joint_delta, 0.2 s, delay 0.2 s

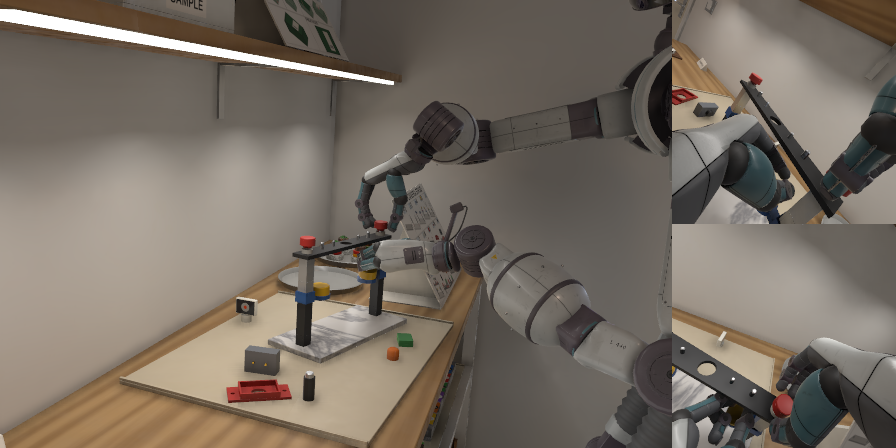R joints 86 20 -82 112 40 -108 101, 619 77 1060, -1 0 -100, 94 -34 -1, 39, tips 21 28 153, 34 88 155, 9 88 154. L joints 12 29 -27 125 -23 -51 126, 632 122 982, 71 -60 -35, -65 -76 -1, 0, tips 22 -46 153, 24 -71 155, 8 -54 93. Torso joints 544. Base. Camera 303 1468 1327, 28 -94 -19, -95 -30 5

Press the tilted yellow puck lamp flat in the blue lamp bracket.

R500500500500500500500501t500500500i500500500m500500500 L496498501495495508503500t500500500i500500500m500500499 B500500500
